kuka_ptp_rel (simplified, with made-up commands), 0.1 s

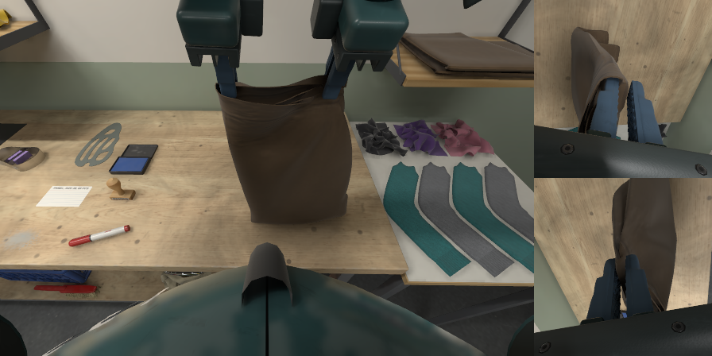R joints 128 34 -93 111 -72 90 167, 406 -89 1039, 32 3 -95, -95 -1 -32, 7. L joints 126 24 -90 106 106 -95 -8, 403 53 1044, 32 4 -95, 95 -1 32, 11. Torso joints 504. Base. Head 0 49. Camera 107 0 1183, 66 0 -75, 0 -100 0

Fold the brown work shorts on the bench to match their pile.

R: PTP_REL {A1 0.18, A2 -0.10, A3 -0.71, A4 1.55, A5 0.31, A6 -0.57, A7 1.23}
R: GRIP(5.6)
L: PTP_REL {A1 -0.52, A2 0.60, A3 -0.01, A4 1.90, A5 0.20, A6 0.65, A7 1.29}
L: GRIP(5.5)
